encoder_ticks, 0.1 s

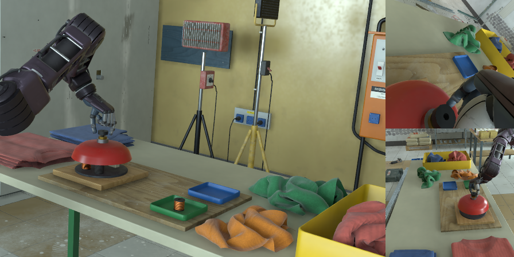R joints 124 -3 -135 82 108 -81 133, 535 -25 159, 0 0 -100, 41 -91 0, 23, tips 13 15 105, 12 64 106, 6 37 62, -8 34 55, -18 33 50. Torso joints 568. Base. Camera -644 -1062 505, 84 51 -20, 53 -84 7
3465,2011,507,2982,3272,1128,3558,23,13,15,105,12,64,106,6,37,62,-8,34,55,-18,33,50,568,0,0,2048

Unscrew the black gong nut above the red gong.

3465,2013,507,2986,3269,1132,3556,19,13,19,105,12,59,106,6,37,62,-8,34,56,-17,33,49,568,0,0,2048
